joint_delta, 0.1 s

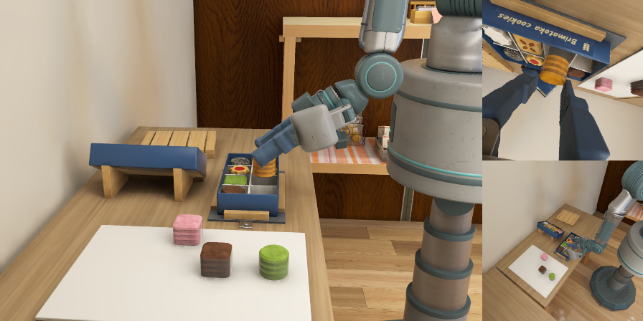R joints -71 48 126 56 -49 -6, 346 453 100, 75 26 -61, -33 94 0, 42. Torso joints 307. Base. Camera 39 1263 416, 37 -86 -35, -92 -39 0

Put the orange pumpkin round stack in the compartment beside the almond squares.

R499520495485487518499
